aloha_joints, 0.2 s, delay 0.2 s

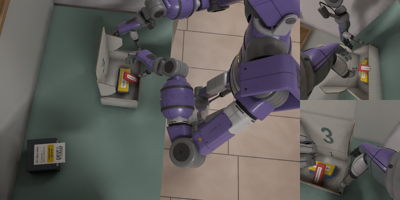R joints 24 24 -21 109 28 -66 41, 469 -101 99, 1 44 -90, 100 -6 -2, 96, tips 15 -12 123, 21 103 125, 4 106 125, -13 107 122. L joints 59 39 -79 127 10 -67 26, 408 15 147, 45 15 -88, -54 83 -14, 42, tips 15 -23 124, 21 -79 125, 4 -81 125, -13 -84 121. Torso joints 520. Base. Camera 383 585 1354, -3 -35 -94, -100 -8 6
[1.038, 0.673, -1.387, 2.215, 0.166, -1.165, 0.460, 0.44, 0.015, -0.023, 0.124, 0.021, -0.079, 0.125, 0.004, -0.081, 0.125, -0.013, -0.084, 0.121, 0.416, 0.426, -0.363, 1.904, 0.488, -1.158, 0.709, 1.00, 0.015, -0.012, 0.123, 0.021, 0.103, 0.125, 0.004, 0.106, 0.125, -0.013, 0.107, 0.122, 0.520, 0.000, 0.000, 0.000]

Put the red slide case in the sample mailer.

[1.121, 0.742, -1.564, 2.057, 0.236, -0.721, 0.061, 0.59, 0.015, -0.012, 0.124, 0.021, -0.084, 0.125, 0.004, -0.083, 0.126, -0.013, -0.084, 0.121, 0.416, 0.426, -0.364, 1.904, 0.488, -1.158, 0.709, 1.00, 0.015, -0.012, 0.123, 0.021, 0.106, 0.124, 0.004, 0.106, 0.125, -0.012, 0.106, 0.122, 0.520, 0.000, 0.000, 0.000]
